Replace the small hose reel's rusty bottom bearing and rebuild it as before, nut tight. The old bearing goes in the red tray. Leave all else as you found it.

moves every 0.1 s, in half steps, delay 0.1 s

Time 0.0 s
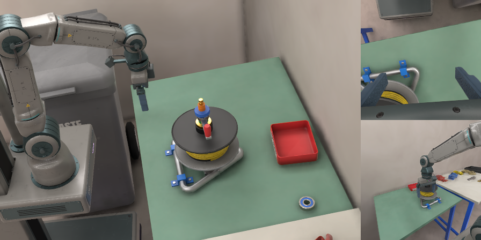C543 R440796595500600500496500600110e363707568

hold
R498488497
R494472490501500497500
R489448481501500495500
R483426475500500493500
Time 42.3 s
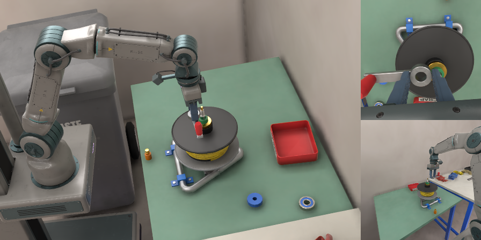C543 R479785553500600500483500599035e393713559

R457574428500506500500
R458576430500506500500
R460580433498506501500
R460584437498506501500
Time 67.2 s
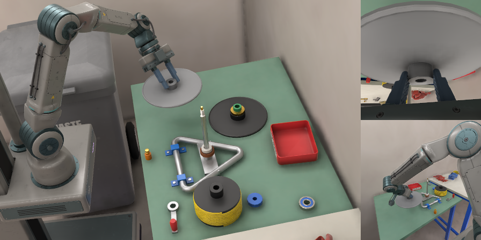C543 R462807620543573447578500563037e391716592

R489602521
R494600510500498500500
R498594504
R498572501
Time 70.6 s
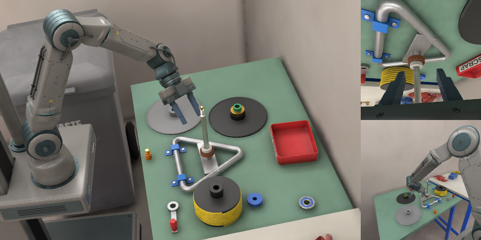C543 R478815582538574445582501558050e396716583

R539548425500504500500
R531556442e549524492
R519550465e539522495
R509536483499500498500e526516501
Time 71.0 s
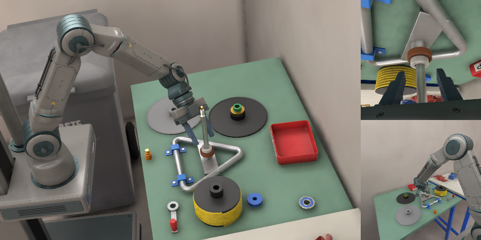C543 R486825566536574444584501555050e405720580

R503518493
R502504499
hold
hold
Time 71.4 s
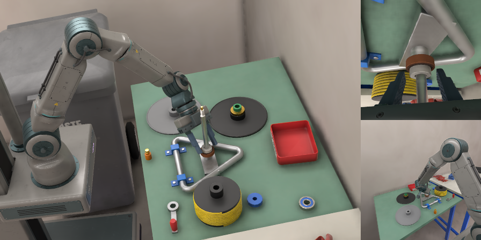C543 R488829563537574443584501555050e409722580

hold
R500500500500500500460
R500500500500500500460
R500500500500500500465
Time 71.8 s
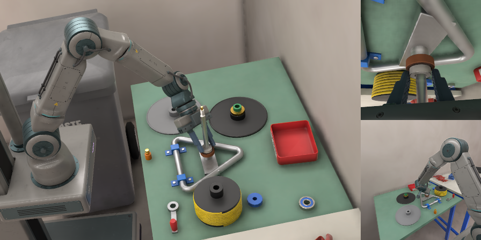C543 R488829563537574443584501555031e409722580

hold
R500498500
R500482500
R500458500
R500432500
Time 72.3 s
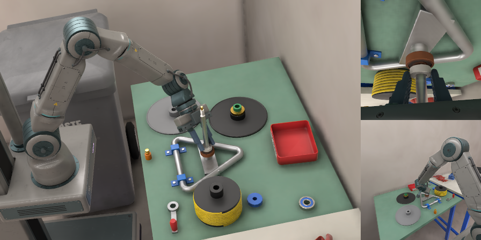C543 R488827563537574443584501555030e408722580

R500414500
R500406500
R499404498
R499404498
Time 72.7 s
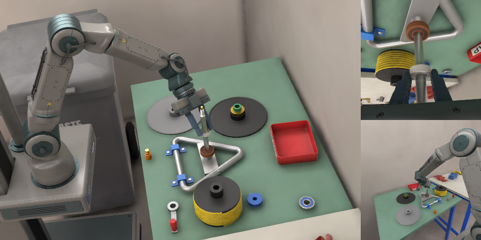C543 R488808564537574443584501555030e399716577

R500402500
R500404500
R500406500
R497424502
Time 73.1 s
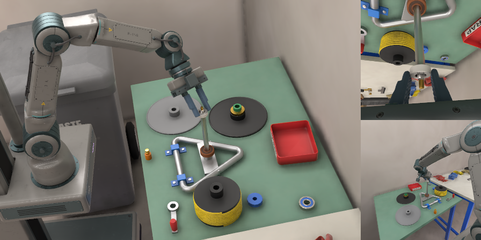C543 R487788563536574443584501555030e389712574

R491446505
R473480514500502500500
R452510524
R434538534500502500500
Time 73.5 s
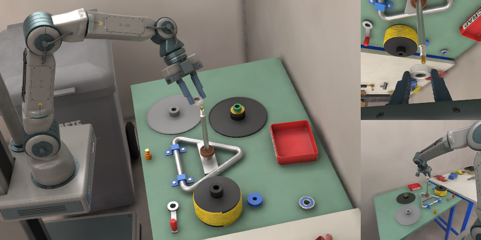C543 R483779566536574443584500554030e384710573

R424558541500504500500
R422570542500506500500
R426574540
R428576536501506502500
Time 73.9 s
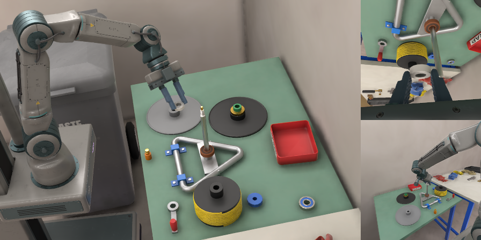C543 R468792574535574442586500552030e378708574

R430580535501506502500
R434584534501506502500
R436586533500506500500
R440588531
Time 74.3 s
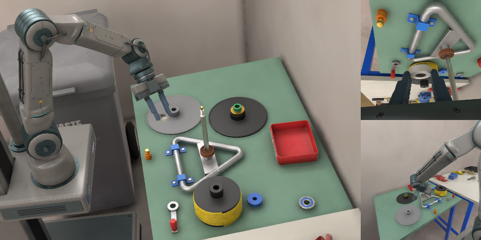C543 R453809582533574441587500548030e379709577

R444590531501504502500
R453594526501504502500
R461598521501504502500
R475584513e560534541
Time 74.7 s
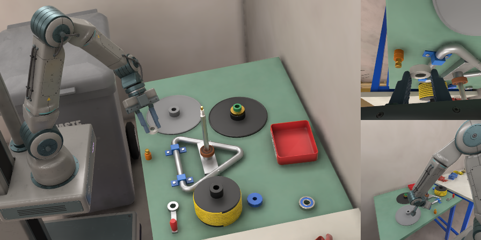C543 R442829588531573440589500546030e388713585

R489564504
R497544499
R500530500
R500516500
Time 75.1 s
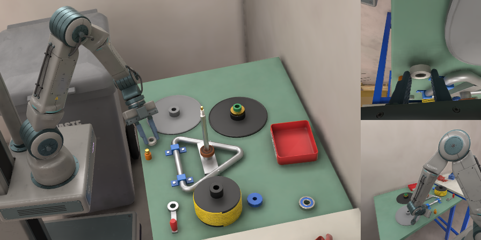C543 R440842589530574440589501545030e398719593

R500506500
hold
hold
R500500500
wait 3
R500500500500500500520
hold
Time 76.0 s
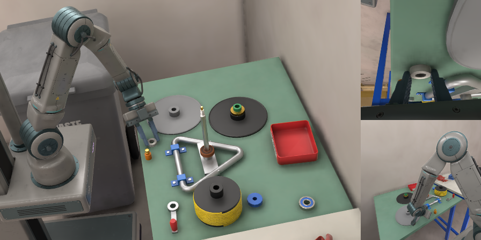C543 R440843589530574440589500545030e400720594

hold
hold
R500494500
R502476499
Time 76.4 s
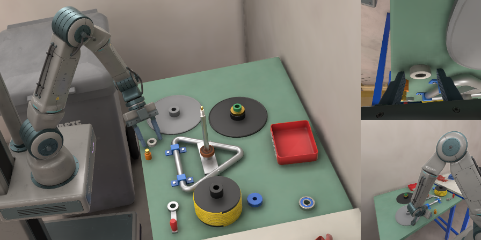C543 R440843589530574440589500545050e400720594

R510454497500500500513
R534436491500498500500
R562430484500496500500
R585440475500494500500
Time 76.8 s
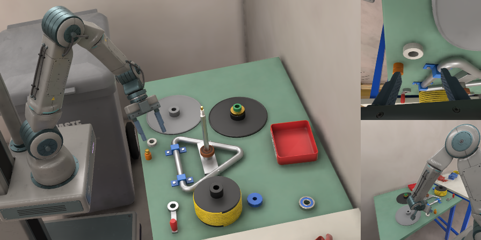C543 R445832588531574440589501546063e394716589

R594452467500494500500
R601466463500492500500
R603480457499492498500
R601498451499492498500
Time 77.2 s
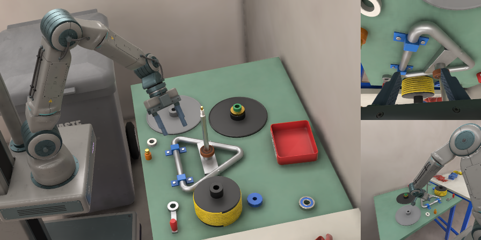C543 R465823581533574442586501551063e395715583

R594516446500492500500
R578538444500494500500
R560552445499496498500
R539550456
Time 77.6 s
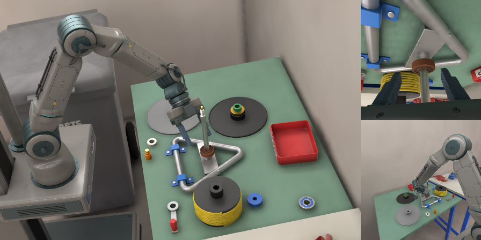C543 R483828569536574443584501554063e405720581

R521538469
R508520486
R502508496
hold
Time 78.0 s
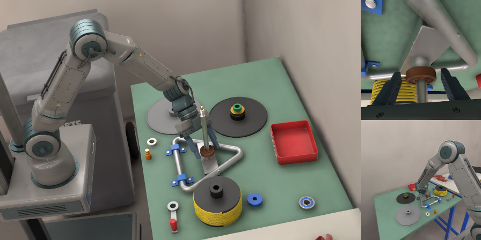C543 R488834563536574443584501555063e412724580

hold
R498500501500500500460
R498500501500500500460
R500500500500500500460
R500500500500500500490
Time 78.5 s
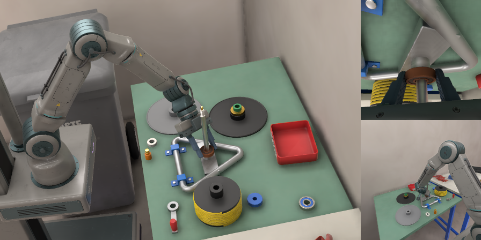C543 R488834563537574443584501555046e412724580

R500498500500500500490
R500488500500500500490
R500476500
R500464500
R500454500
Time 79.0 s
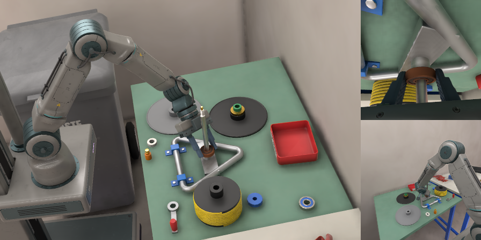C543 R488834564536575444583501555046e412724580

R500446500
R496424505
R496406505
R496408505
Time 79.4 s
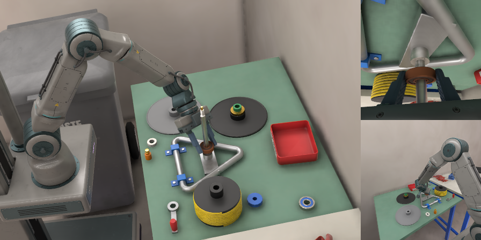C543 R488826563536575444584501555046e407721578

R498418504
R498408504500500500500
R501416497
R501416497
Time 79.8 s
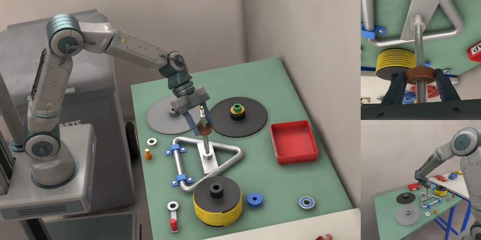C543 R487807564536574444584501555046e397715575

R500408500
R498402501
R503408501500496500500
R514422501500492500500
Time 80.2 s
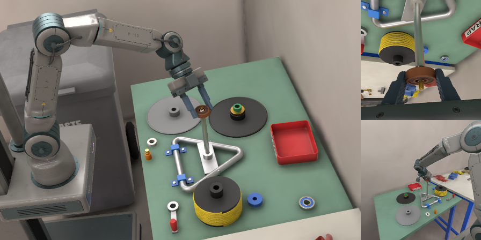C543 R487788564536574444584501555046e389711573

R540450501500484500500
R566476505500476500500
R591506508500466500500e548516490
R605524512499458498500
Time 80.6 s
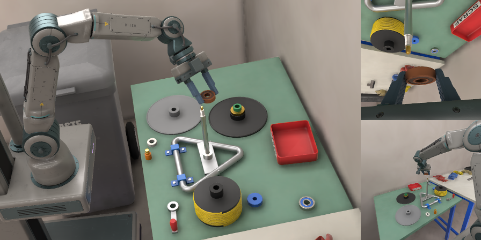C543 R495776564542575448577501564046e389711572

R609538512499450498500
R606546514500444500500
R601552514502440499500
R600558515502438499500
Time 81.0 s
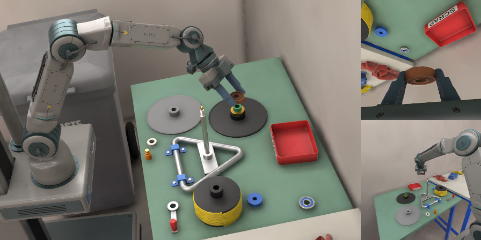C543 R518783567557575466550502587046e402717569

R596562517502436499500
R594564516502436499500
R590568514501438497500
R585570514501442497500
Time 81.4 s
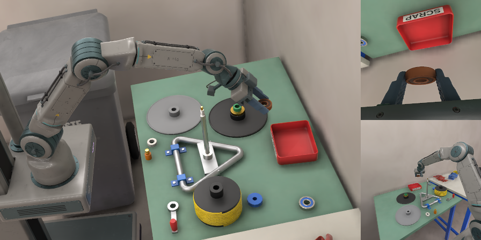C543 R536795570565575491512501599046e418728557

R581574515502444499500
R575578513502448499500
R566584509502456499500
R552582509502464499500
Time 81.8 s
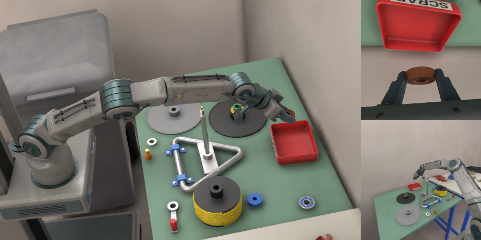C543 R556812573562575522465501594046e436753541

R532568507502474499500
R514550503499484498500
R504524502
R501506502500498500500
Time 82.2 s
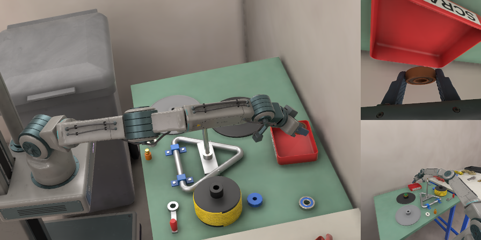C543 R564826575556575535447500585046e445773539

hold
hold
hold
hold
hold
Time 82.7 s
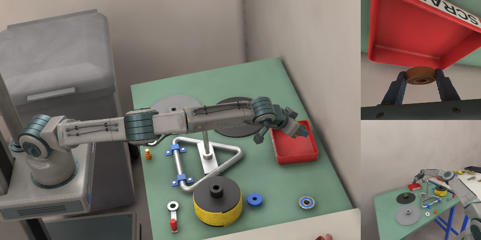C543 R564827575556575535446500584046e445775540

hold
R498514501
R498532501e502516492
R500546500e503526489
R500550500
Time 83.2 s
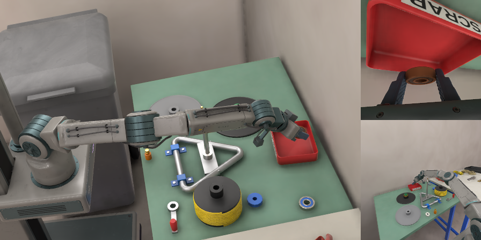C543 R564832575556575535446500584046e446776539

R500544500
R500536500
R500526500
R500520500
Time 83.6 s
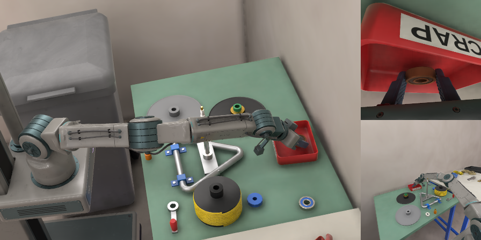C543 R564841575556575536446500584046e447781538

R499512498
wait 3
R500500500500500500500
hold
hold
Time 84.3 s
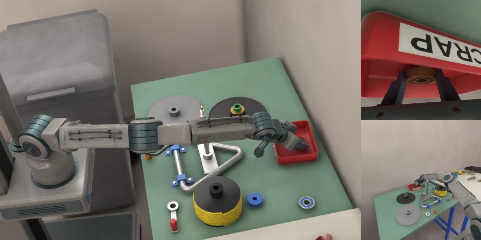C543 R564842575556575536446501584046e447782538

hold
R500500500500500500517
hold
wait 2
R500492500
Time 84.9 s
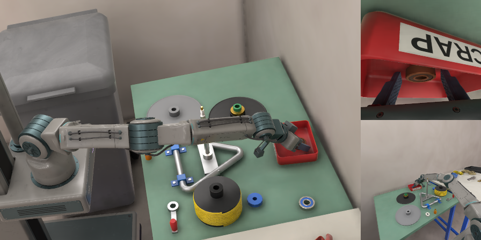C543 R564842575556575536446501584063e447782538

R500474500
R499448494500506500500
R497424479500518500500
R494416462500528500500
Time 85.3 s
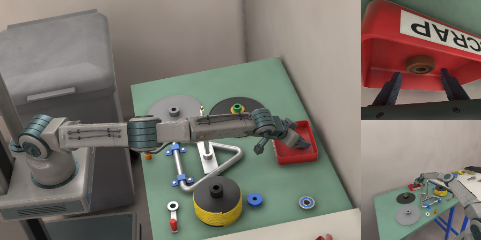C543 R564837575557575535447501585063e446779538

R492426447500534500500
R492444435500538500500
R491460431500538500500
R489472430500538500500
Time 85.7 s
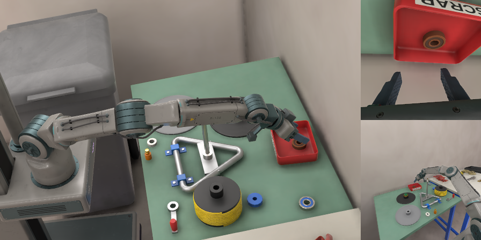C543 R563822564564574520470501595063e440762538

R489482430499536503500
R489490430499536503500
R489498427500538500500
R489504427499538498500e493482516
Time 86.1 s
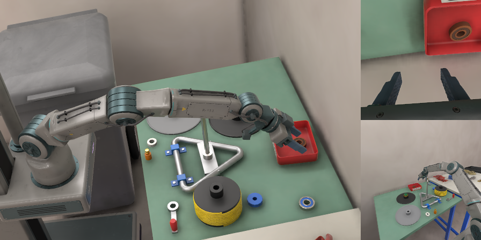C543 R560818549566575502497501600063e436754541

R487510428498538501500
R487520428498538501500
R489528430500538500500
R489540427500538500500
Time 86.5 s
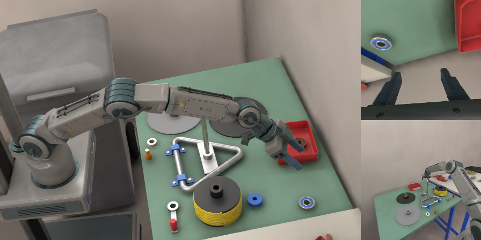C543 R557820533564575483525501597063e436751545

R489552427500536500500
R490556436500532500500
R493548453500522500500
R497536472498514501500
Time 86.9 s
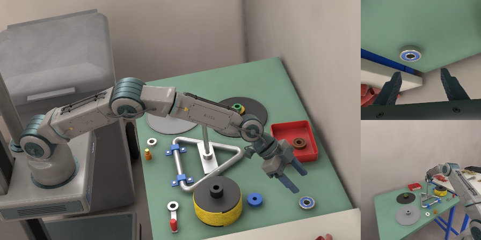C543 R555830518558575467549500587063e440756548

R497518488
R499504498
hold
hold
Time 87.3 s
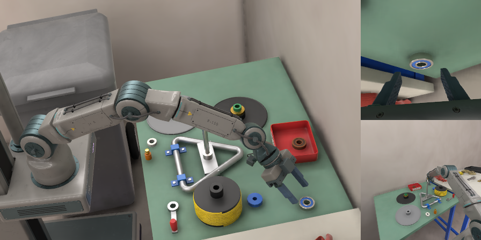C543 R554834514555575463555501584063e441759549

hold
R510508494
R521516488
R526528485
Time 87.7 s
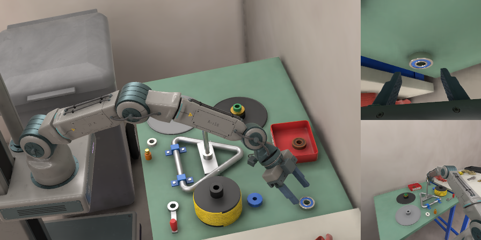C543 R556835513555575463555501584063e442760549

R523530488
R515532491
R509528495
R503516498
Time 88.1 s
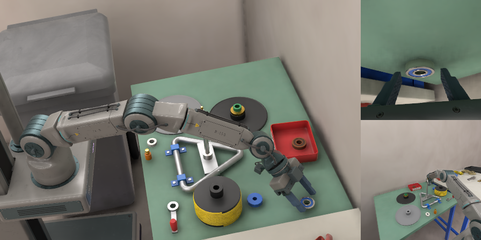C543 R560842511555575463555501584063e446770547

hold
hold
R499500498502500499460
R500500500502500499460
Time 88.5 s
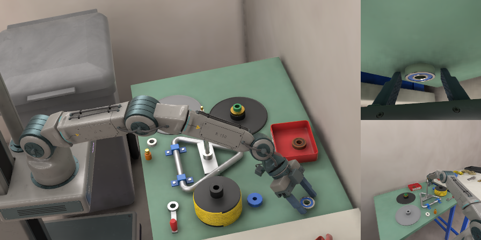C543 R560843511555575463555501584063e446771547

R500498500500500500460
R500498500500500500490
R500496500500500500490
R498478501500500500490
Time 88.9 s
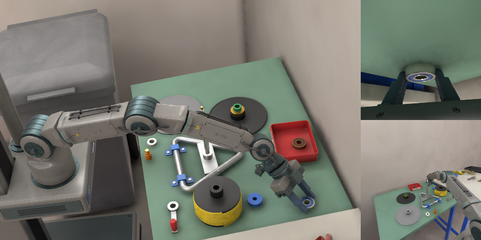C543 R560843511555575463555501584045e446771546

R494454506500502500500
R479428515500504500500
R464414526500506500500
R449410535500510500500e457406530
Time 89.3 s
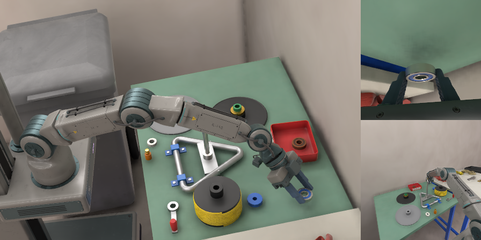C543 R558832513555575462556501583045e444764548

R440416543500510500500e452404536
R434424546498512501500e448412542
R432428550500514500500
R430432551500514500500
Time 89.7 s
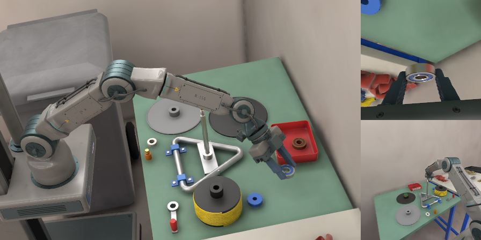C543 R545815522552574458563501578045e434744555

R429432552501514502500
R427436553499514503500
R425438554499514503500
R423440555500514500500
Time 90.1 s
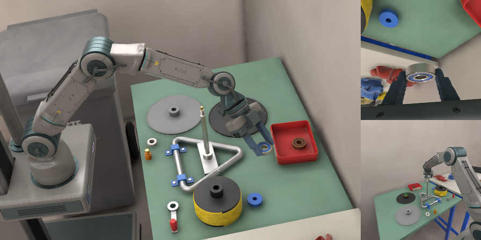C543 R529801533547574453570501571045e421730565

R422442556500516500500
R420446557500516500500
R421448559498514501500
R419450560499512503500
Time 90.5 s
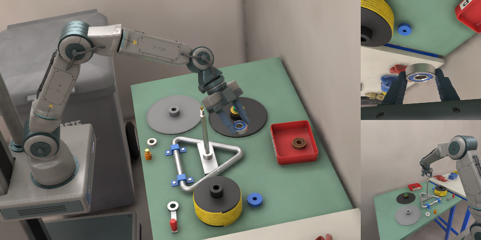C543 R512789545542574448578500563045e406719572

R419456560501512502500
R419464560500510500500
R423472558500508500500
R437488547499506503500
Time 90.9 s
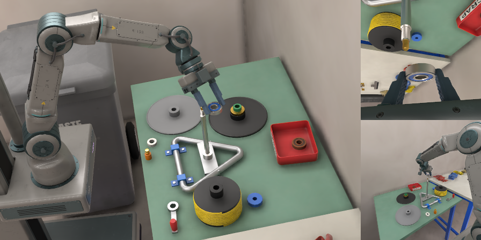C543 R495780558538574445582500557045e392713575

R457502533499504503500
R480506517
hold
R498500501
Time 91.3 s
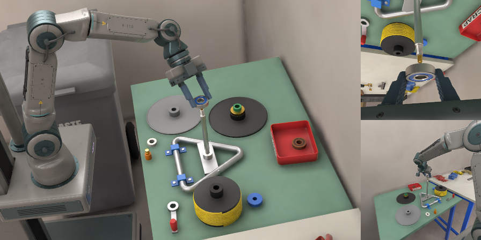C543 R487780563536574444583501555045e385710575

hold
hold
hold
R500512500
